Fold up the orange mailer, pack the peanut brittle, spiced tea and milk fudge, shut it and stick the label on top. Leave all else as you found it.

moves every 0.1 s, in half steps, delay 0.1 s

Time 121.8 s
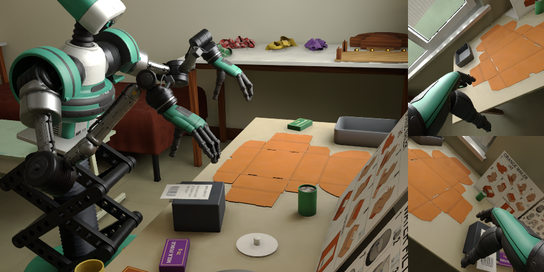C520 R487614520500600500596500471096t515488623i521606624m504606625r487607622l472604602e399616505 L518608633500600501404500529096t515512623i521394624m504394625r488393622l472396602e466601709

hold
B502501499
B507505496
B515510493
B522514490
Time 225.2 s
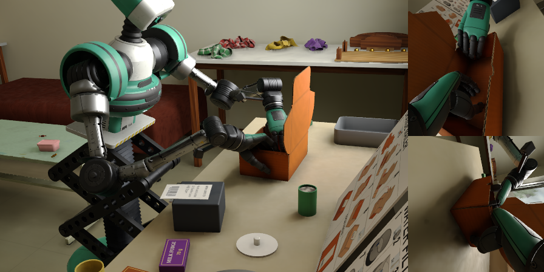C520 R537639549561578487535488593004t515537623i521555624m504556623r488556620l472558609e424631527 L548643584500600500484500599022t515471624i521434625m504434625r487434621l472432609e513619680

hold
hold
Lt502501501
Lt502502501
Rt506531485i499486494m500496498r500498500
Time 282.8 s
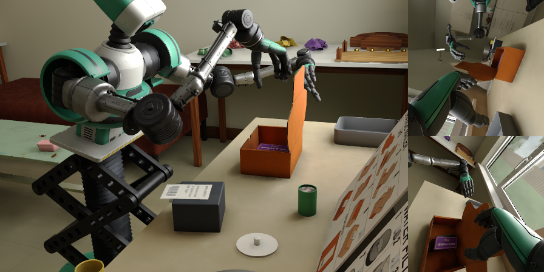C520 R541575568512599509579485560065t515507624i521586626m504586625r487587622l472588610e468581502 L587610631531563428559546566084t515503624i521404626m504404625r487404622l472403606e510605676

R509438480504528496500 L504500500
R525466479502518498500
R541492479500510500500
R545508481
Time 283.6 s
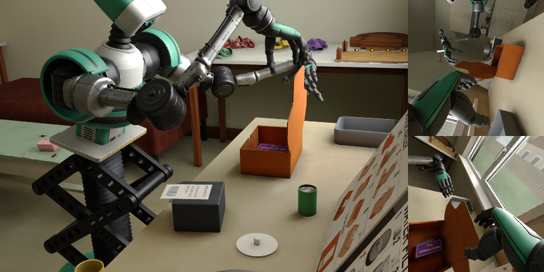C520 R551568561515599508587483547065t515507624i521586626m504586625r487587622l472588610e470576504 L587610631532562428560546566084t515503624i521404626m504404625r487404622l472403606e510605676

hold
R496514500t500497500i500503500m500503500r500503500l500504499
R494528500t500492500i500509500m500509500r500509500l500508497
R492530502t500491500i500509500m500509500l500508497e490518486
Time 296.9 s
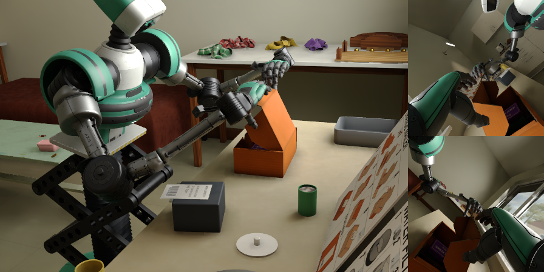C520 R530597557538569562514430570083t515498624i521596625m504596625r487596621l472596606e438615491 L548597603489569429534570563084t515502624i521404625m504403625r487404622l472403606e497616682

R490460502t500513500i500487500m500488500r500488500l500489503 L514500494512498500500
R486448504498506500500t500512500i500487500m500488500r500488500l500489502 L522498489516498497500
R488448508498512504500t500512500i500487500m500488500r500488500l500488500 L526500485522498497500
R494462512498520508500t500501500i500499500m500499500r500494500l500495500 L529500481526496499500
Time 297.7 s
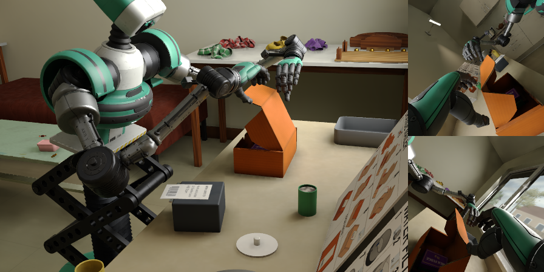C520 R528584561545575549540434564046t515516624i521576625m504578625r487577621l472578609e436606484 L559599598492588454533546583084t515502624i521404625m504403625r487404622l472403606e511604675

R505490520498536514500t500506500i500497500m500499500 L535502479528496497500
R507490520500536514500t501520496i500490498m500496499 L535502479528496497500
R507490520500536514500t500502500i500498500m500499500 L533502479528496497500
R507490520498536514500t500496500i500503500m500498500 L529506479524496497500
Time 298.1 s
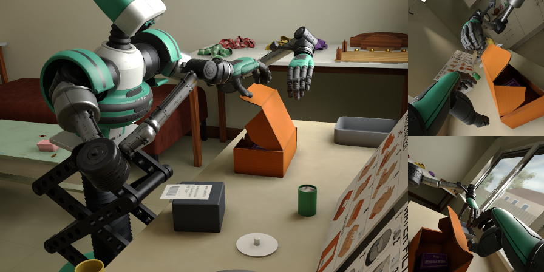C520 R530583564548580536562440551027t516530622i521568624m504574625r487575622l472577609e440602484 L567600594494596473531528591084t515502624i521404625m504403625r487404622l472403606e518597666

R507490518498538514500 L525512477522496497500
R507488518498538512500 L517526473518498497500
R509490520498538512500 L509538470514498498500
R509490520498536514500 L501552466
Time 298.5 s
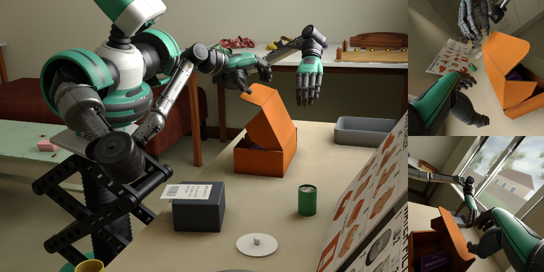C520 R531581567548584524577446535039t515520624i521575625m504574625r487575622l472577609e447600487 L571604590495599485530516594084t515502624i521404625m504403625r487404622l472403606e521594661

R509492522499536516500 L495560464e496518492
R509494522498536514500 L491564464
R509496524498536514500 L489560466
R511500526498536514500 L489556470500500500500
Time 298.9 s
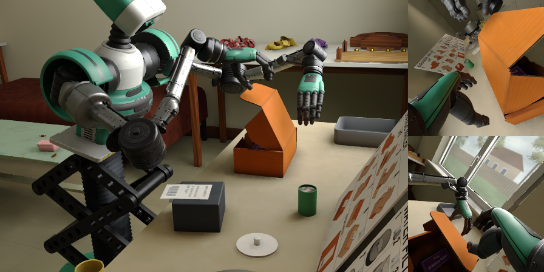C520 R533580571543589512588455513040t515520624i521575625m504574625r487575622l472577609e459596495 L570617582495599487529514595084t515502624i521404625m504403625r487404622l472403606e520597658

R513500528496536514500e554458552 L491548476
R513502528496536514500e550440546 L492542488
R511502528498536514500e541426541 L490540498
R513502526499536516500e535428545 L488532502
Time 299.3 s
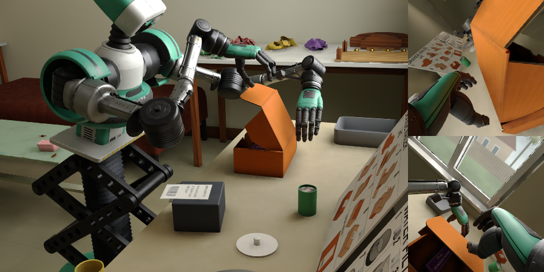C520 R536581577534594499593466487040t515520624i521575625m504574625r487575622l472577609e472583508 L568628578495599487529514595084t515502624i521404625m504403625r487404622l472403606e518603657

R513500524498534514500e532436549 L488524504
R509502520498526510500e523454543 L486514506
R506502514498518508500e515470532 L488508504
R504498508500510504500e507482518 L492498502
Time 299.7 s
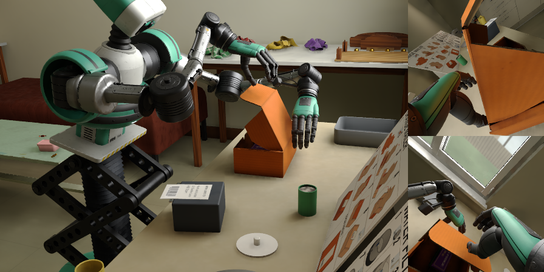C520 R538582580525596491591474468040t515520624i521575625m504574625r487575622l472577609e477573516 L565631579496599487529514595084t515502624i521404625m504403625r487404622l472403606e516605659

hold
R498500500
hold
hold
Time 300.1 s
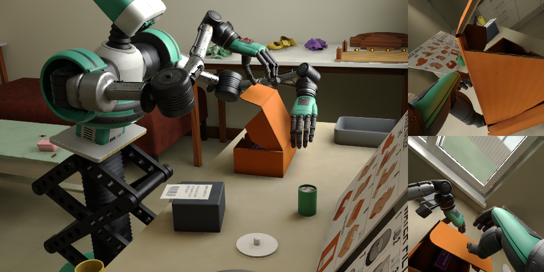C520 R538582581524597491591474467040t515520624i521575625m504574625r487575622l472577609e477572517 L565631580496599487529514595084t515502624i521404625m504403625r487404622l472403606e516605660

R510508496498500498500e498490492
R516518491498500496500e493482484
R510522494498500492500e493484484
R494522500498500490500e494490486
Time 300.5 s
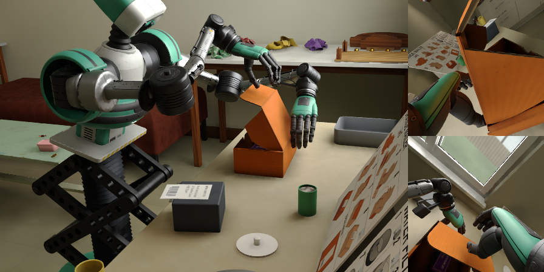C520 R540584579526596490590472467040t515520624i521575625m504574625r487575622l472577609e477570516 L565631580496599487529514595084t515502624i521404625m504403625r487404622l472403606e516605660

R482524507496500486500e494488486
R476522509493500484500e494478488
R470526511493500482500t500499501e496476494
R470528511493500480500t500498501e498486498
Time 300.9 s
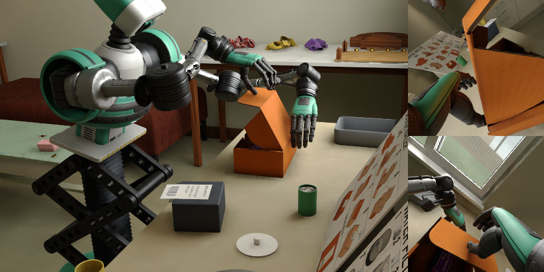C520 R536590581538592486586460468038t515521624i521575625m504574625r487575622l472577609e475566513 L565631580496599487529514595084t515502624i521404625m504403625r487404622l472403606e516605660

R474530509491500480500
R478530509491500480500
R480530509493500482500
R484528507493500484500t499498500
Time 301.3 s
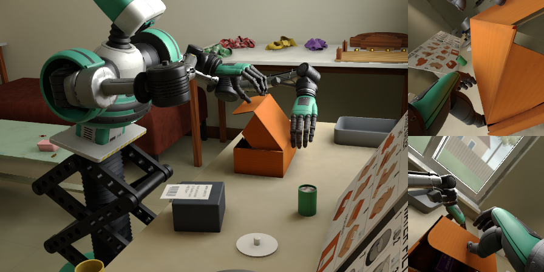C520 R532595582549585482580447471039t515520624i521575625m504574625r487575622l472577609e475566513 L565631580496599487529514595084t515502624i521404625m504403625r487404622l472403606e516605660

R488528504493500484500
R488528504493502482500
R486532504491500480500
R488538504491500476500t499498501e509506522
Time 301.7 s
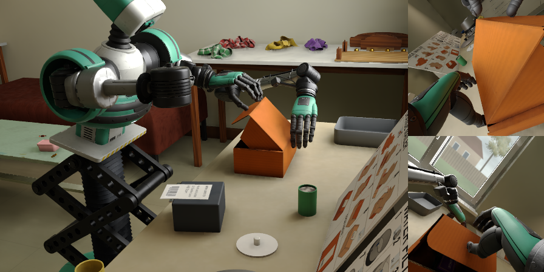C520 R529600583560577478572437473040t515520624i521575625m504574625r487575622l472577609e476568515 L565631580496599487529514595084t515502624i521404625m504403625r487404622l472403606e516605660

R490542504489500474500e511504528
R494540502489500474500e511492536
R498536502493500482500t499498500e509476538
R504530500496502490500e507470534
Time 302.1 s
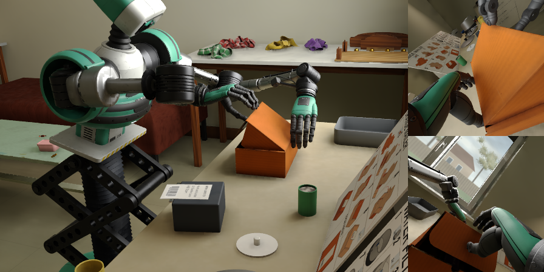C520 R527608584572564474560423478040t514519625i521575625m504574625r487575622l472577609e478568521 L565631580496599487529514595084t515502624i521404625m504403625r487404622l472403606e516605660

R508524496500502500500e505490516
R512522496502502508500t501499500e500512494
R516522493504500514500
R514518494504500514500
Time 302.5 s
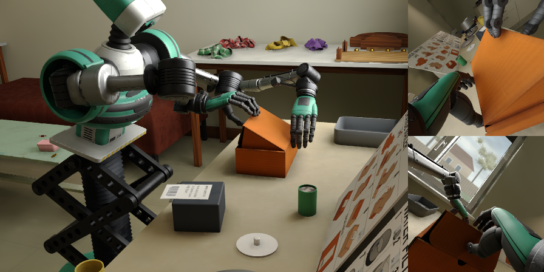C520 R529613584571565474561424477042t514518625i521575625m504574625r487575622l472577609e479566524 L565631580496599487529514595084t514502624i521404625m504403625r487404622l472403606e516606660

R504520498
R498518500t501500500 Li501500501
R496516502500500502500
R494514502502500506500t501501500 Lt502501500
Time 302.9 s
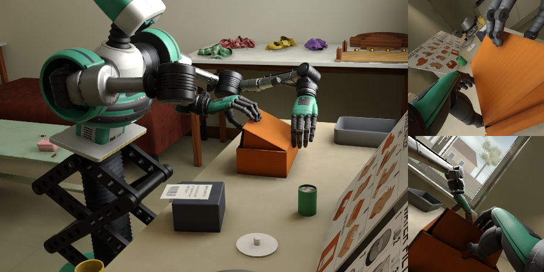C520 R529617583568569475565428476041t515518624i521575625m504575625r487575622l472577609e479569522 L565631580495599487529514595084t514502624i520403626m504403625r487404622l472403606e516605660

R494510502504500510500 Li501502500
R496506502505500516500t501504499l500496500
R496504502509500524500t500508499i500497500m500498500r500499500l500495500 Li502502500
R494504502511500530500e493502478
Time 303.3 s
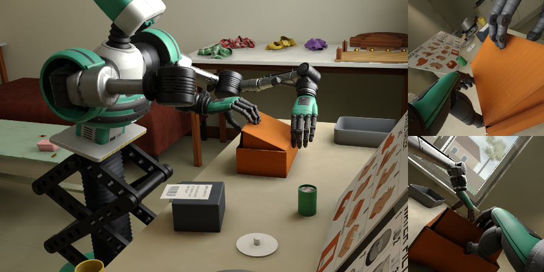C520 R527618584560577478572436473039t516522624i521575625m504575625r487575622l472574609e478570520 L565631580495599487529514595084t515503624i521404625m504403625r487404622l472403606e516605660

R494504502511500532500t499497500i500499500m500499500r500501500l500503500 Lt502500501
R496504502513500534500r500501500
R498506502513500534500t500494501i500499500m501498500 Lt501499500
R498506500513500534500 Lt500499500i500501500
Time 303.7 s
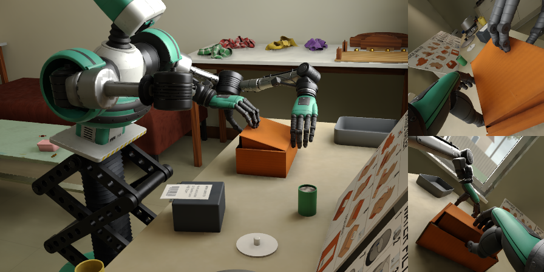C520 R526620585542589484584455469040t515520624i521575625m504576625r487575622l472576609e477571517 L565631580495599487529514595085t516504625i522404625m504403625r487404622l472403606e516605660

R498506502513498534500e493506482 Lt500493501i499504501m500502500
R498508502513498534500m500497500 Lt500487501i499507501m500504500
R500510500511500532500
R500512500511500530500m500496500 Lt500494500i500503500
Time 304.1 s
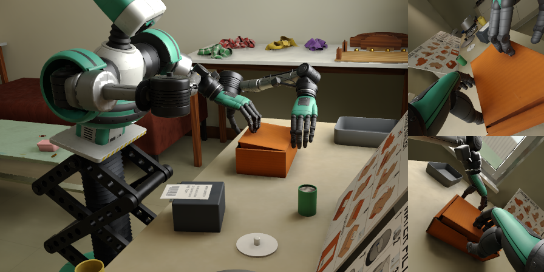C520 R525622585520598493592479467041t515519625i521574625m504576626r487575622l472577609e475573513 L565632580495599487529514595073t516495626i521408626m504406625r487404622l472403606e516605660

R498512500509500522500 Lt499510499i501494499m500497500
R498512500506500514500m500497499 Li501492499m500497500
R496514500502500508500 Li501492499
R494514500 Li500495499
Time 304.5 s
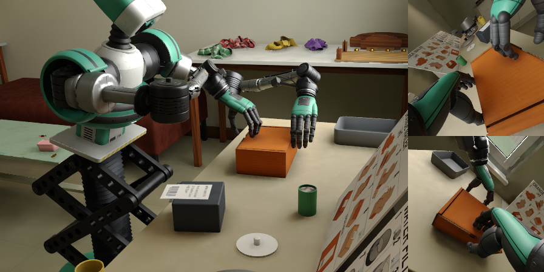C520 R524625585505600498594495466039t515519625i521574625m504572625r487575622l472577609e475576512 L565631580496599487529514595083t515502625i521403625m504404625r487404622l472403606e516605660

Rm500501500
hold
R500508500m500502501 Li500501500
hold
R498506500m500502501 L502498498i500502500
R492492502i500497501m500503501 L506484498
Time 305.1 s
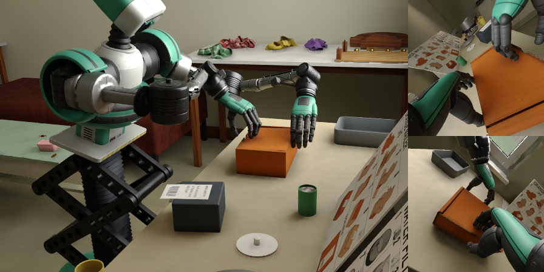C520 R524625585506600498594494466040t515519625i521576625m504573625r487575622l472577609e475576512 L565631580496599487529514595084t515502625i521402625m504404625r487404622l472403606e516605660

R488476504e502484502 L512466500
R484456507i500499500e502476502 L514450514i500501501
R480444507m499500500e502474504 L515442534
R478432509m500499500e502462504 L514436556
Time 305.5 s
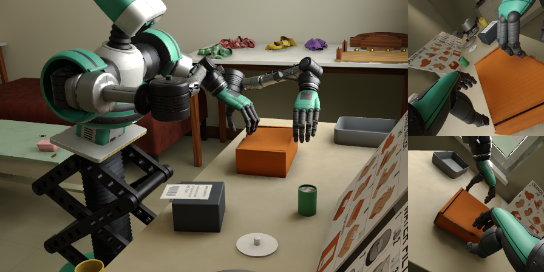C520 R521619586505600498594495466040t515519625i521573626m504575626r487575622l472577609e475572512 L567624581496599487529514595084t515502625i521403625m504404625r487404622l472403606e518601660

R478426509i500501500e498436502 L508430570500496500500
R482436509e496430504 L491436580498492500500
R486452506e494440506 L469446587496486500500
R492476504e496468502 L451462590496482502500
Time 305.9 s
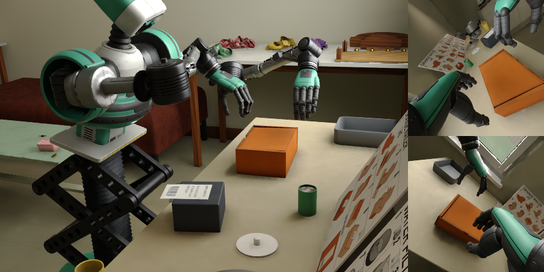C520 R517605588505600498594494466040t515519625i521574625m504574626r487575622l472577609e474560513 L567610596497599485525515596083t515502625i521404626m504404625r487404622l472403606e515598672

Re498488500 L441468588494478504500
L435478584494478504500
L439480578494480504500
L450482562496484502500
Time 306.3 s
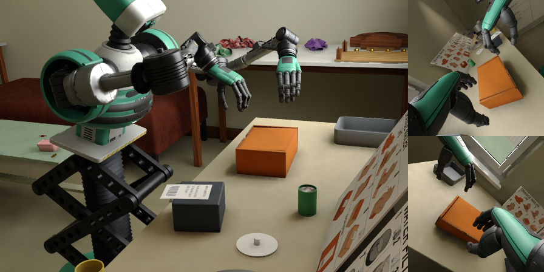C520 R516604588505600498594495466040t515519625i521574626m504574626r487575622l472577609e474558513 L557604612498598481512519597083t515503625i521404626m504404625r487404622l472403606e504596690

L465488541498490502500
L481494519e471470529
L494500506500498502500
hold
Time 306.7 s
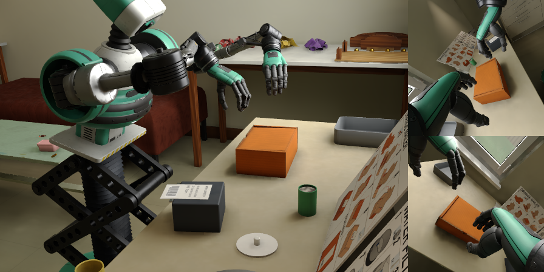C520 R516603588505600498594495466040t515519625i521574626m504574626r487575622l472577609e474558513 L549601621499598479504521598083t515503625i521404626m504404625r487404622l472403606e492587704

hold
hold
B496504500
B488511501
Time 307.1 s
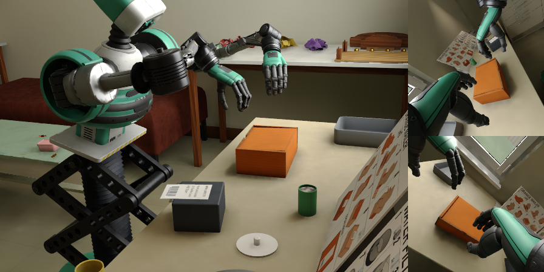C520 R516603588505600498594495466040t515519625i521574626m504574626r487575622l472577609e474558514 L549602621499598479504521598083t515503625i521404626m504404625r487404622l472403606e492587704

B480518501
B473524501
B468529501
B466532502
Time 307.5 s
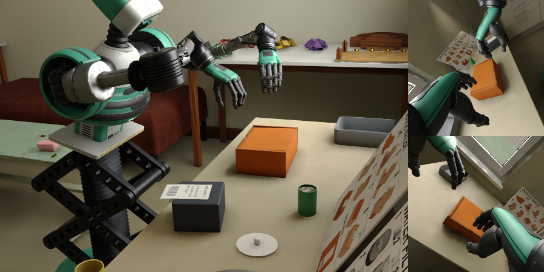C520 R512603597505600498594495466040t515519625i521574626m504574626r487575622l472577609e470558523 L545602631499598480503520598083t515503625i521404626m504404625r487404622l472403606e488587713

B466532502
B467530501
R500498498 B470527501
B476521501
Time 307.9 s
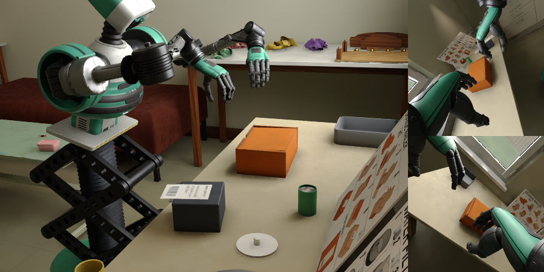C520 R505604616505600498594495466040t515519625i521574626m504574626r487575622l472577609e463558541 L537602649499598479503521598083t515503625i521404626m504404625r487404622l472403606e480587731

B484514501
B493507501
hold
hold
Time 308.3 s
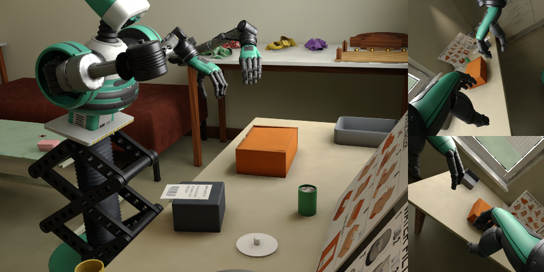C520 R500603625505600498594494467040t515519625i521574626m504574626r487575622l472577609e459558549 L533602659500598479503521598083t515503625i521404626m504404625r487404622l472403606e475587740

hold
hold
hold
hold
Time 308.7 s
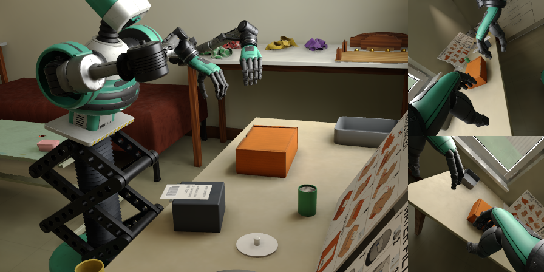C520 R501603625505600498594495467040t515519625i521574626m504574626r487575622l472577609e459558550 L533602659499598479503521598083t515503625i521404626m504404625r487404622l472403606e475587740

hold
R491498480500500498500t500505500i500496500m500495500r500495500l500496500
R483494459500498496500t501511498i500495499m500497499l500495500
R474492431498496492500t500502500i500498500r500498500l500499500
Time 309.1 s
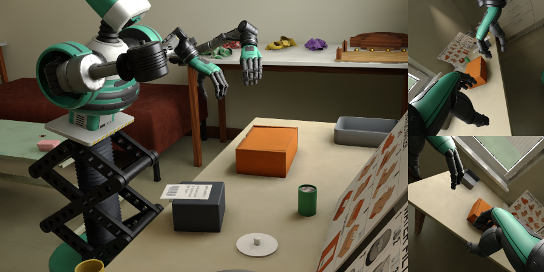C520 R500603623505600498594494467039t515520625i521573626m504573626r487574622l472576609e459558548 L533602658499598479503521598083t515503625i521404626m504404625r487404622l472403606e476587740

R467492411498496490500t500506499i500496499m500497499r500499500l500498500
R465492401498496490500t501515496i500491498m500494499e429498406
R465492405498496490500t500502500i500499500m499500500r500499500e421498413
R476492425496496492500t499495501m500501501
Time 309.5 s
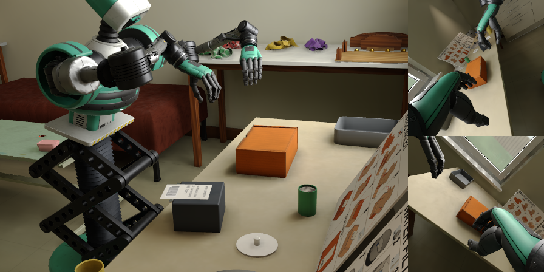C520 R494602606512599497594488469024t516529623i521567624m504568625r487571622l472573609e448559531 L533602658499598479503521598083t515503625i521404626m504404625r487404622l472403606e476587740

R488494440496498494500
R510494442498498494500
R526494433498496492500
R531492415498496490500
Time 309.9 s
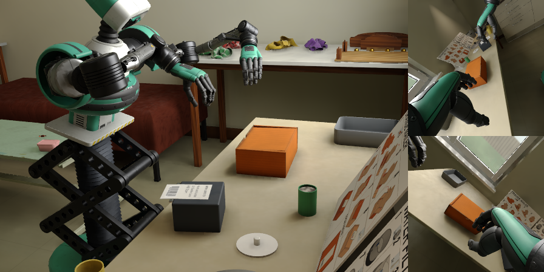C520 R493600590519598496594481472030t515525624i521569625m504570625r487570622l472572609e431561516 L533602659499598479503521598083t515503625i521404626m504404625r487404622l472403606e476587740

R527492399498496490500e404516451
R518494391498498490500e392516453
R510494390498498490500e389516464
R498498388498496490500
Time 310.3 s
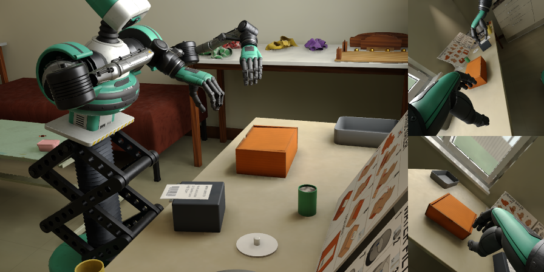C520 R498599572524597495594475475030t515524624i521569625m504570625r487570622l472572609e415564509 L533602658499598479503521598083t515503625i521404626m504404625r487404622l472403606e476587740

R488500388498496490500
R476504391498498492500
R469504393498498492500
R457506397498498492500
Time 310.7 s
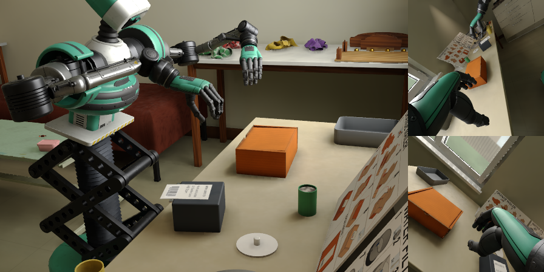C520 R497599549531595494592469478030t515524624i521569625m504570625r487570622l472572609e391568505 L533602658499598479503521598083t515503625i521404626m504404625r487404622l472403606e475587740

R447508402498498492500
R439510408498496492500
R431510412498496490500e384512550
R421512421498496490500e386516562
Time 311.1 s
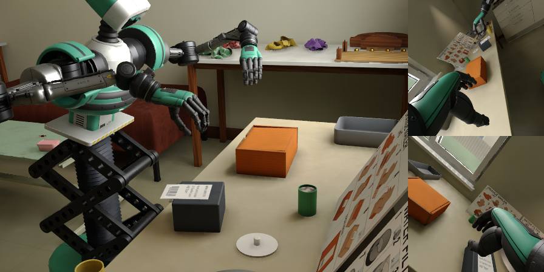C520 R485601526537593493591462481030t515524624i521569625m504570625r487570622l472572609e359571513 L533602658499598479503521598083t515503625i521404626m504404625r487404622l472403606e475587740

R414514429498496490500e390508574
R412516443498496490500e404498577
R416520455498496490500e420494577
R439510464498496490500e446494558
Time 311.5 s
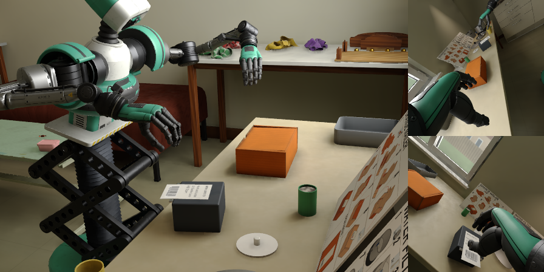C520 R469604513543590493588456484030t515524624i521569625m504569625r487570622l472572609e342572525 L533602658499598479503521598083t515503625i521404626m504404625r487404622l472403606e476587740

R457514467498498494500e469502537
R471510455498498494500e487520520
R474510439498496494500
R476510439498496494500
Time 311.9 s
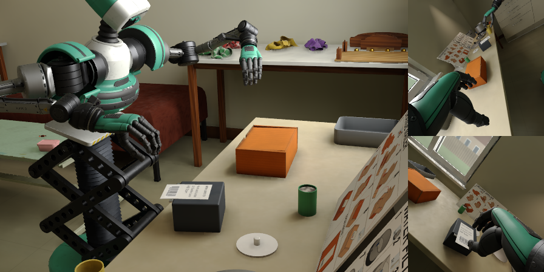C520 R459606505549587493586450486030t515524624i521569625m504569625r487570622l472572609e334573535 L533602658499598479503521598083t515503625i521404626m504404625r487404622l472403606e476587740

R482508453498498494500
R491504474
hold
hold
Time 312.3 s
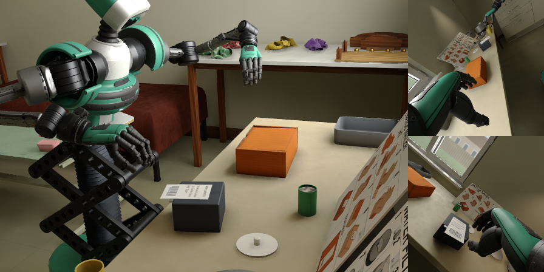C520 R456607495553585493584447488030t515524624i521569625m504569625r487570622l472572609e334580535 L533602658499598479503521598083t515503625i521404626m504404625r487404622l472403606e476587740

hold
R498512502500500494500
R500526506497500484500
R500542508497500476500
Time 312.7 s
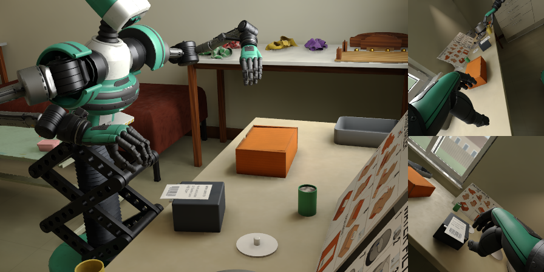C520 R456609495555583492582444488030t515524624i521569625m504569625r487570622l472572609e334584537 L533602658499598479503521598083t515503625i521404626m504404625r487404622l472403606e476587740

R500552512495500468500
R502560514495500464500e518636569
R507560518495500464500e530630575
R511552518495498470500e530590555
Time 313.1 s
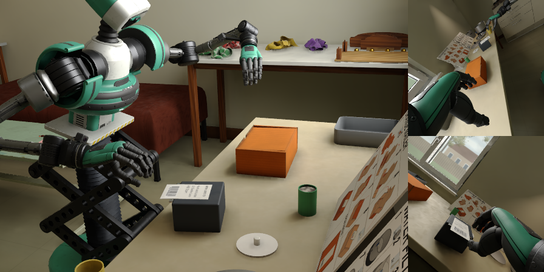C520 R457619498573568490567426490030t515524624i521569625m504569625r487570622l472572609e337609550 L533602658499598479503521598083t515503625i521404626m504404625r487404622l472403606e476587740

R514542512495498474500e521544525
R524530503497500484500e520520497
R534520497e523518483
R538510495500500498500e525516477
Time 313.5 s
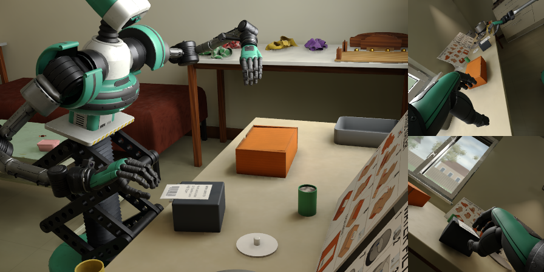C520 R461626500583555489555417492030t515524624i521569625m504569625r487570622l472572609e340616553 L533601658500598479503521598083t515503625i521404626m504404625r487404622l472403606e475586740

R534502495e521510479
R524498497e520516493
R514498498e520526507
Re514520510
